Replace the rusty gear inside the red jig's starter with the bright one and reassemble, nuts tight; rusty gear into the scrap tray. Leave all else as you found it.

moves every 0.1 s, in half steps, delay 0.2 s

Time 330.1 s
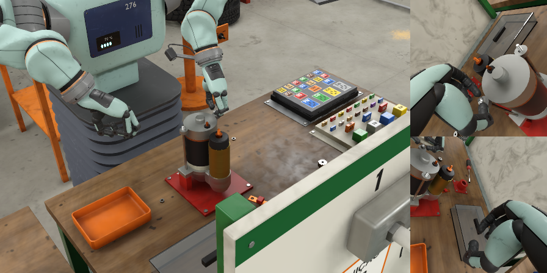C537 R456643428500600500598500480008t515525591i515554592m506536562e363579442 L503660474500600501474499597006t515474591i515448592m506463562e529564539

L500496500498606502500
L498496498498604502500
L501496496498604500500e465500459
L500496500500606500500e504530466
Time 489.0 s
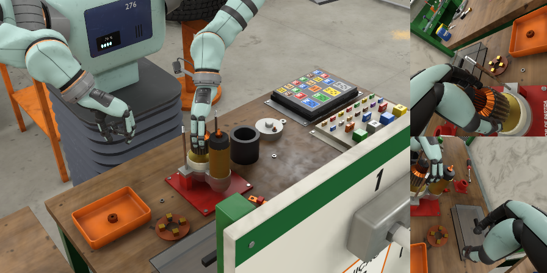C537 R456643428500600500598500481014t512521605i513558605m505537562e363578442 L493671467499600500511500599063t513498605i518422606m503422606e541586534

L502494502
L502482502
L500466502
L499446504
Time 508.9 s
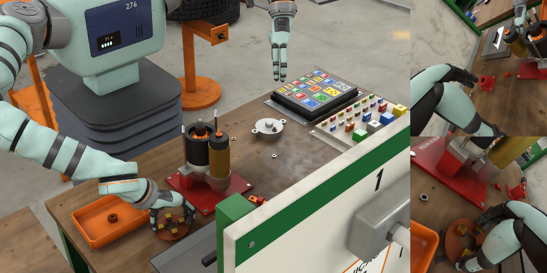C537 R477701427500600500594500535056t513504605i518573606m503572605e394619426 L539643495500600500502500600080t513510603i517410604m503411605e548577589

hold
Ri499487499m501498500
hold
hold
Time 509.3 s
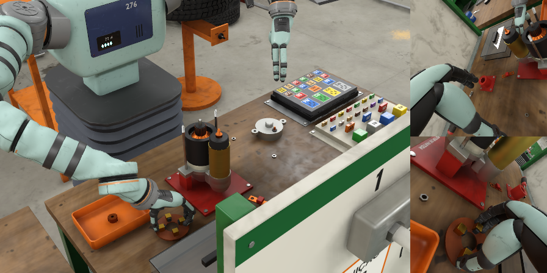C537 R477701427500600500594500535053t513505605i519573605m503568605e394619426 L539643495500600500502500600080t513510603i517410604m503411605e548577589

hold
R500492502
R500486502
R499472506
R500454510498502500500
R504432519500506500500e500440502
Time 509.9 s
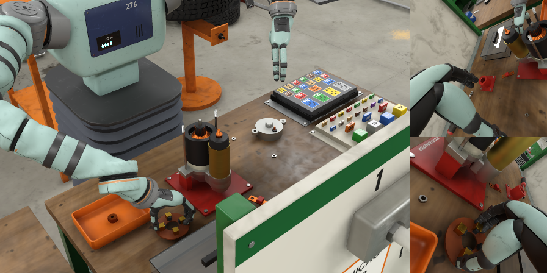C537 R477699427500600500594500535053t513505605i519573605m503568605e394617426 L539643495500600500502500600080t513510603i517410604m503411605e548577589

R509416528500508500500
R512406533500510500500
R513402539500512500500
R515398541500514500500e504412521
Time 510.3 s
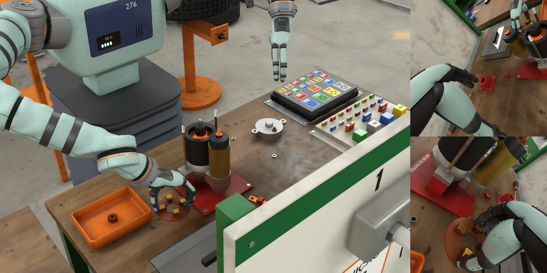C537 R479684431500600499595500531053t513505605i519573605m503568605e394602427 L539643495500600500502500600080t513510603i517410604m503411605e548577589

R515398541502514500500e509416526
R514402543502514500500e509420530
R517410548500514500500t503515499i498486499
R521430559500518500500
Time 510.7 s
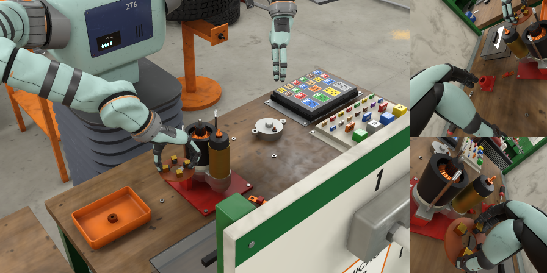C537 R482662439500600500598500521053t513505605i519573605m503568605e395583433 L539643495500600500502500600080t513510603i517410604m503411605e548577589

R527452572502522500500
R531476581500526500500e575414575
R531500583500528502500e581440568
R525520572502524500500e565486533
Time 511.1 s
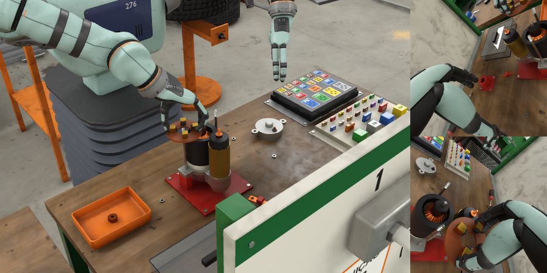C537 R488649453500600500600500506053t514505605i518573605m503568605e405564446 L539643495500600500502500600080t513510603i517410604m503411605e548577589

R519532552502518498500
R507530526502510498500
R500524508
R498512502500502498500t500515499 L494496499
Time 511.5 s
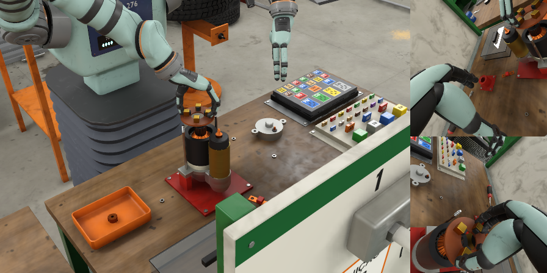C537 R493655467500600499600500491053t514505605i518573605m503568605e416565449 L540643496500600500502500600080t513510603i517410604m503411605e548577589

R497502504
hold
hold
hold
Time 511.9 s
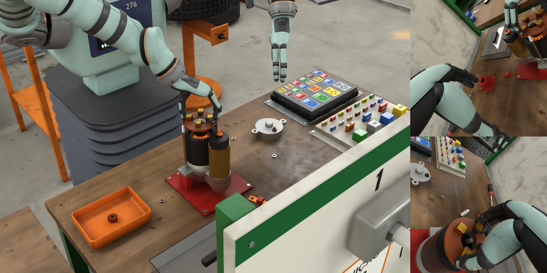C537 R493657467500600500599500489053t513505605i518573605m503568605e417567447 L539643495500600500502500600080t513510603i517410604m503411605e548577589

hold
hold
hold
hold
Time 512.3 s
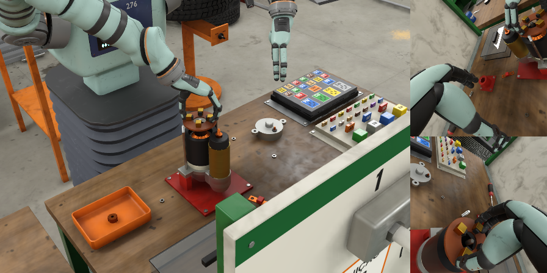C537 R493657467500600500599500489053t513505605i518573605m503568605e417567447 L540643495500600500502500600080t513510603i517410604m503411605e548577589

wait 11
R498498500
R498498498500502502500
R498500498499504504500
R500504500
R500506500500502502500
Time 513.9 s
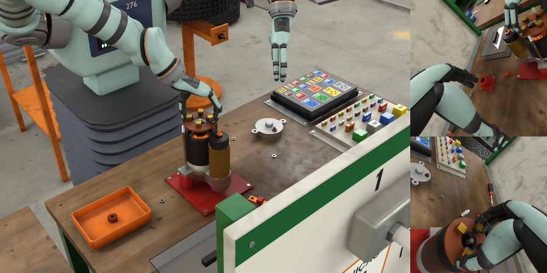C537 R494658467499600500599501488053t513505605i518573605m503568605e418566448 L539643495500600500502500600080t513510603i517410604m503411605e548577589

R498508500
R496508501
R496508501
R496506501
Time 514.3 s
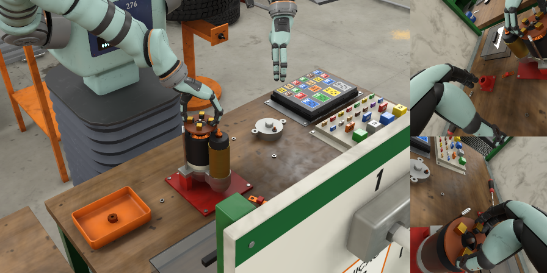C537 R494660467498600500599502487053t513505605i518573605m503568605e419568447 L540643496500600500502500600080t513510603i517410604m503411605e548577589

R496508501
R498508502
R498508502
R496506501
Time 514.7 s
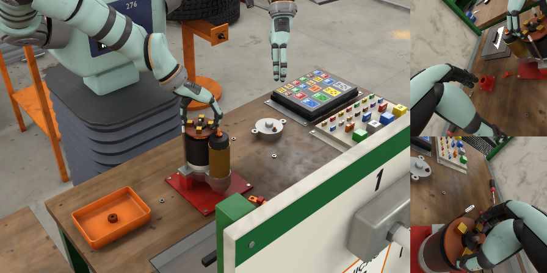C537 R494662467498600500599502487053t513505605i518573605m503568605e420570446 L539643496500600500502500600080t513510603i517410604m503411605e548577589

R496506501
hold
hold
R498498500
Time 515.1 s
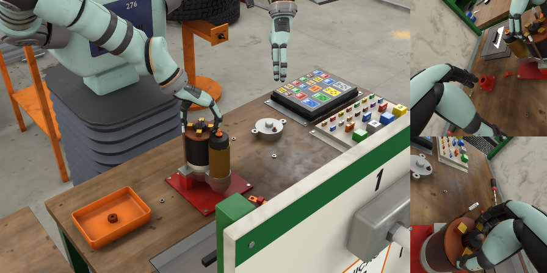C537 R494664467498600500599502487053t513505605i518573605m503568605e420572445 L540643495500600500502500600080t513510603i517410604m503411605e548577589

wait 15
Rt500512500i499489500m501500501
Rt500505500i500496500m501500500
Rt500499500i500501500m500501500
Rt500499500i500501500
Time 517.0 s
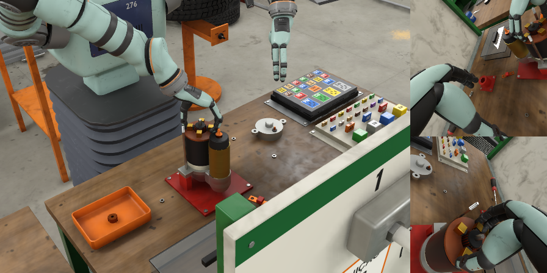C537 R494664467498600500599502487053t513505605i518574605m503568605e420572445 L539643496500600500502500600080t513510603i517410604m503411605e548577589

Rt500498500i499502500m500502500
Rt500498500i500502500m500503500
Rt500495500i500505500m500507500
Rt500492500i500508500m500515500
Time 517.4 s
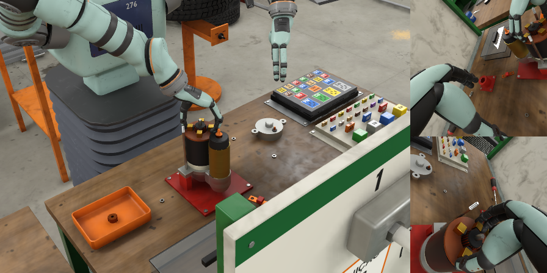C537 R494664467498600500599502487057t513503605i518576605m503569605e420572445 L540643495500600500502500600080t513510603i517410604m503411605e548577589

Rt500494500i500506500m500514500
Rt500497500m500513500
Rm500505500 L498498502
R498496502i499499500m500499500 L497506506500502500500
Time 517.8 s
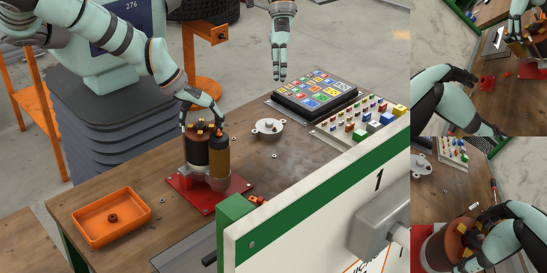C537 R494664467498600500599502487075t513496605i518583605m503583605e420572445 L539643496500600500502500600080t513510603i517410604m503411605e548577589

R496490501 L496518509500504500500
R496478501m500497500 L497536516500506500500
R498466502 L498554522500508500500
R494454497e487458528 L496572530500512500500
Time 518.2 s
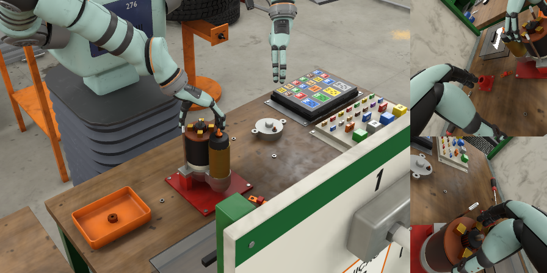C537 R494663467498600500599502487075t513496605i518582605m503584605e419570446 L539646497500600500504500600080t513510603i517410604m503411605e549579590

R487446491e478450532 L498584534500514500500
R474446479e458460518 L497588536500514500500e515540505
R458452462500502500500e434482492 L495588536498514500500e517550505
R441466444500504500500e415508467 L495588536500514498500e516546501
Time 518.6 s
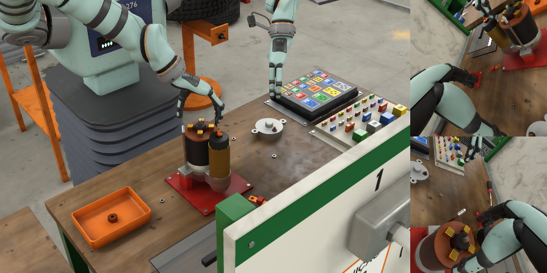C537 R492653465498600500599502487074t513496605i517582605m503583605e413561451 L540663503500600500513500599080t513510603i517410604m503411605e552587591

R430478432500504498500e400526459 L496586534500514498500
R424486427e394542457 L494576529500514500500e513540494
R424486427500504500500e394542470 L497566528500512500500e511538496
R426484429 L498546520500508500500
